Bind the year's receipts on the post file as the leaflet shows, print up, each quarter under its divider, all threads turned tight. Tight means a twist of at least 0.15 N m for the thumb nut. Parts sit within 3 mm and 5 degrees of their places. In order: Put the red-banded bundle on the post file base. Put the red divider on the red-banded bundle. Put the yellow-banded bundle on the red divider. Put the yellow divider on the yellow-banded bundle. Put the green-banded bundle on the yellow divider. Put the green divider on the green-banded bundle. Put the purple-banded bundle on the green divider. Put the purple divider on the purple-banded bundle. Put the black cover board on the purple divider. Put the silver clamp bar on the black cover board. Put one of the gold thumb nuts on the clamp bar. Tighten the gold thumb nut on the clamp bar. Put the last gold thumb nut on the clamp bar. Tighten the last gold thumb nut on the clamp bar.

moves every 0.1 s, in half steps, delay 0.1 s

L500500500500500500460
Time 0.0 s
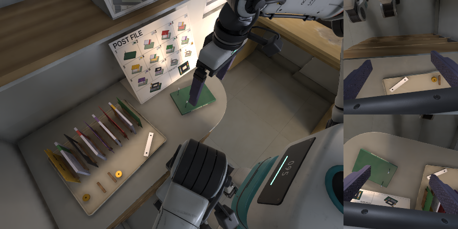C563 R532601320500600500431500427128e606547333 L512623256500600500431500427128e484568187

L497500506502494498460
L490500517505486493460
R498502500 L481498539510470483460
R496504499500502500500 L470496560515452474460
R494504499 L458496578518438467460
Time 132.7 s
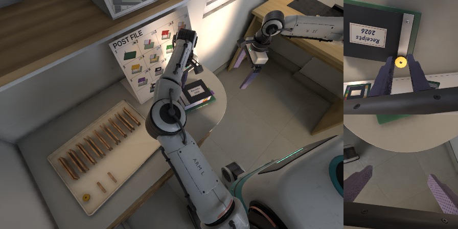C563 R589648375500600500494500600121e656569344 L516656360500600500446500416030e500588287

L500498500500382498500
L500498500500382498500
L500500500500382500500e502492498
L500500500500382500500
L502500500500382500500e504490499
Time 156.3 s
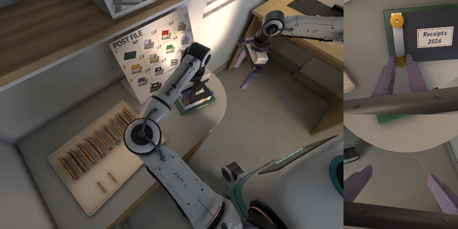C563 R589648375500600500494500600121e656569344 L525655343500600499595500530023e488595278

L498502500500610500510
L498502500500570500507
L498502500500528500500
hold
L500500500
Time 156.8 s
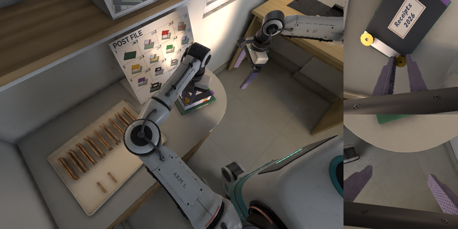C563 R589648375500600500494500600121e656569344 L525656342500600500594500465030e488596278

hold
hold
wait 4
L502500500
hold
hold
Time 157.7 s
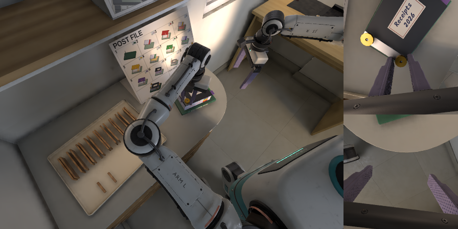C563 R589648375500600500494500600121e656569344 L525656342500600500594500465030e488596278

hold
L500500500500450500500e500490498
L500500500500402500500
L500500502500384500500
L500500500500382500500
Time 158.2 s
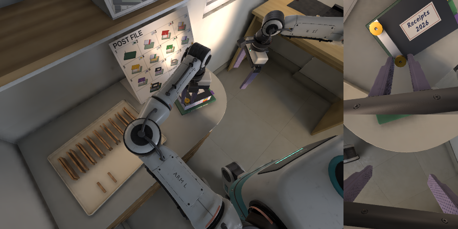C563 R589648375500600500494500600121e656569344 L525656343500600500597500523030e488595278

L500500500500382500500e500494500
L500500500500382500500
L500500500500382500500
L500500500500382500500e500492498
L500500500500382500500
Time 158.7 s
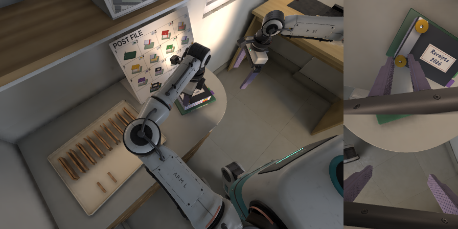C563 R589648375500600500494500600121e656569344 L525656343500600500521500598030e488594278

L500498500500382500500
L500500500500382500500e502492502
L500500500500382500500
L500500500500382500500
L500500500500382500500e502494502
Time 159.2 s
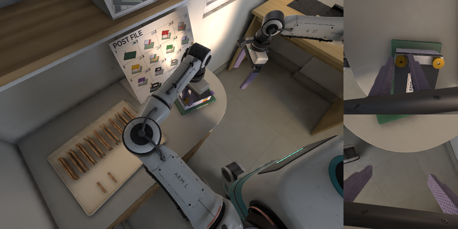C563 R589648375500600500494500600121e656569344 L525655343500600501421500562030e488593277

L500500500500382500500
L500498500500382500500e502490500
L500500500500382498500
L500500500500382498500e500490498
L500500500500382500500
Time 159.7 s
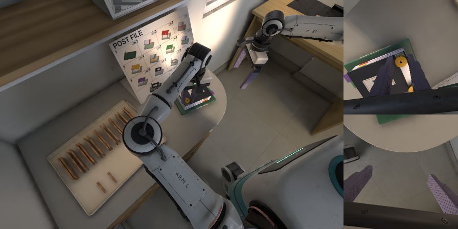C563 R589648375500600500494500600121e656569344 L525655343500600500410500456030e488590277

L500500500500382500500
L500500500500382500500e502490498
L498500500500382500500
L500498500500382500500
L500500500500382500500e502490500
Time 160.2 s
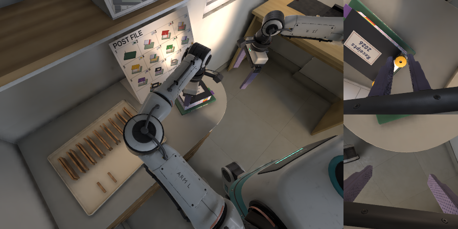C563 R589648375500600500494500600121e656569344 L525655343499600500501500400030e488588277

L500500500500382500500
L500500500502390500485
L500500500502430500500
L500500500500480500500
L500500500500542500500e502496502
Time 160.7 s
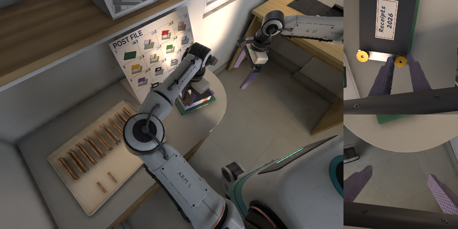C563 R589648375500600500494500600121e656569344 L525655343500600500569500427025e489587277

L500500500500594500500
L500500500500616500500
L500500500500618500500
L500500500500618500500e498508500
L500500500500618500500
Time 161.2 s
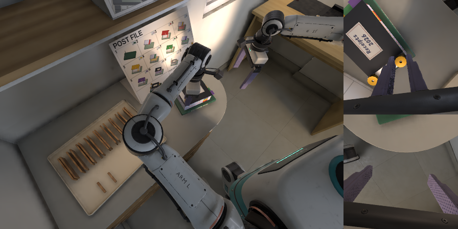C563 R589648375500600500494500600121e656569344 L525655343500600500474500403023e488589277

L500500500500618500500e500504502
L500500500500618500500
L500500500500618500500
L500500500500618500500e500506502
L500500500500618500500
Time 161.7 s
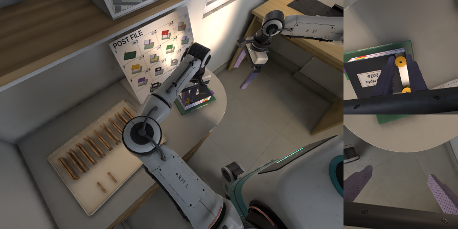C563 R589648375500600500494500600121e656569344 L525655343500600500402500481023e488591277

L500502500500618500500
L500502500500618500500e500502500
L500502500500618500500
L500500500500618502500
L500500500500618500500
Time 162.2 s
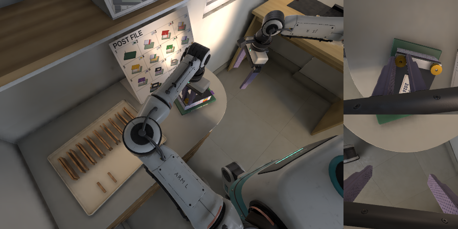C563 R589648375500600500494500600121e656569344 L525655343500600500440500580022e488593278

L500502500500618500500e500502500
L500502500500618500500
L500502500500618500500
L500502500500618500500
L500502500500618500500e500500500
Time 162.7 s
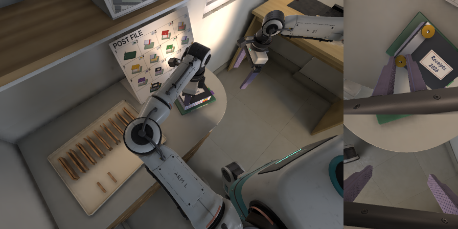C563 R589648375500600500494500600121e656569344 L525655343500600499546500589022e488595278

L500502500500620500500
L500502500500620500500
L500502500500618500500
L500502500500618500500e500500500
L500502500500610500510
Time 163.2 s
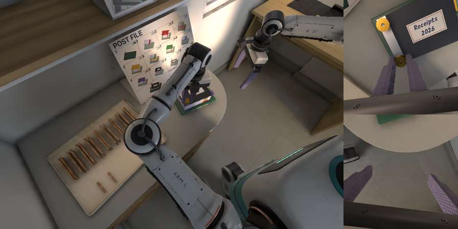C563 R589648375500600500494500600121e656569344 L525655343499600500600501497022e488595278

L500502500500570500507
L500502500500528500500
hold
hold
hold
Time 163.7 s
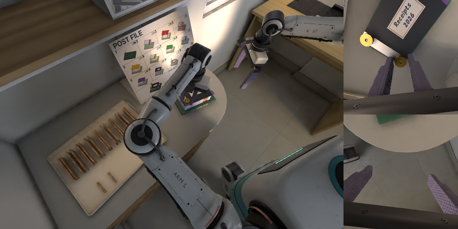C563 R589648375500600500494500600121e656569344 L525656343499600500594501465029e488596278

hold
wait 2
L500498500500450500500
L500498500500400500500e500492498
L500500500500384500500
L500500500500382500500
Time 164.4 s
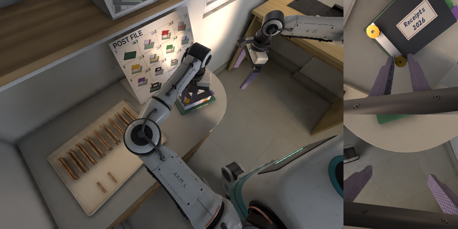C563 R589648375500600500494500600121e656569344 L525655343500600500599500512029e488595278

L500502500500382500500
L500500500500382500500e500496500
L500500500500382500500
L500500500500382500500e500490498
L500500500500382500500
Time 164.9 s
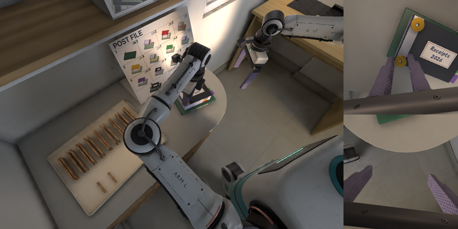C563 R589648375500600500494500600121e656569344 L525656343500600500532500595029e488594278

L500498500500382500500
L500500500500382500500e500492498
L500500500500382500500
L500500500500382500500
L500500500500382500500
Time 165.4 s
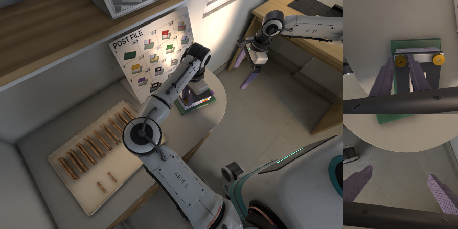C563 R589648375500600500494500600121e656569344 L525655343500600500429500570029e488593277

L500500500500382500500e502492502
L500500500500382500500
L500500500500382500500e502488500
L500500500500382500500
L500498500500382500500
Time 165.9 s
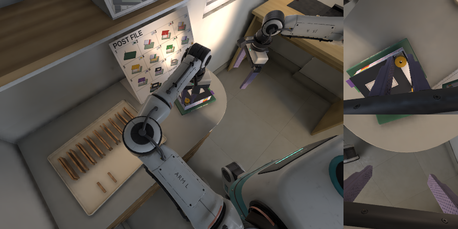C563 R589648375500600500494500600121e656569344 L525656343500600500406500466029e488590277

L500500500500382500500e499492496
L500500500500382500500
L500500500500382500500
L500500500502382500500e499488496
L500500500502382500500
